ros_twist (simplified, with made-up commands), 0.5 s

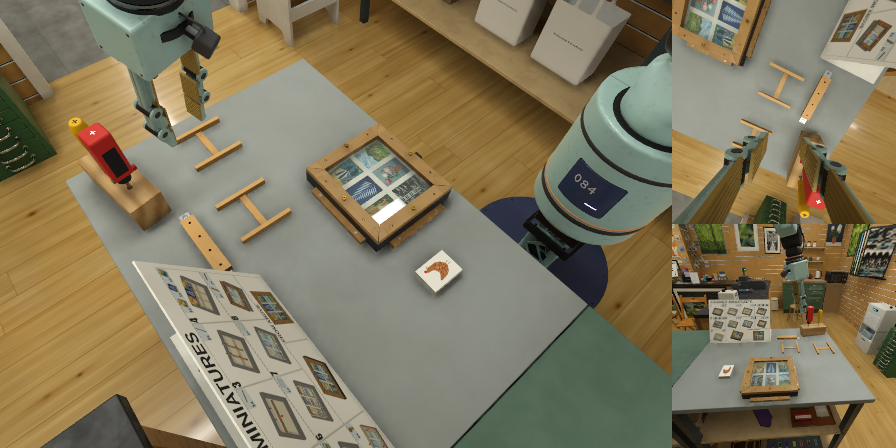R 859 -464 1081, 4 -20 -98, 95 31 -2, 56. Base. Camera 972 73 1583, -32 -39 -86, -78 62 1

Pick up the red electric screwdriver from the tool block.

twist: {linear: {x: 0.161, y: -0.134, z: 0.014}, angular: {x: -0.04, y: -0.04, z: -0.25}}
gripper: {position: 0.056}
cmd_vel: {linear: {x: 0.000, y: 0.000}, angular: {z: 0.000}}
